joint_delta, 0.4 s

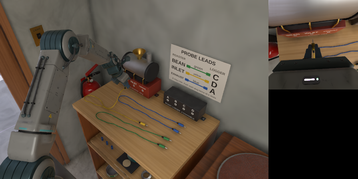R joints -30 51 -8 83 -16 26 45, 693 240 925, 42 -6 -91, -10 -99 1, 10. Torso joints 580. Base. Camera 45 -415 1629, 57 53 -63, 64 -76 -5

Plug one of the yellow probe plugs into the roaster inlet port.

R511537508467500488488490
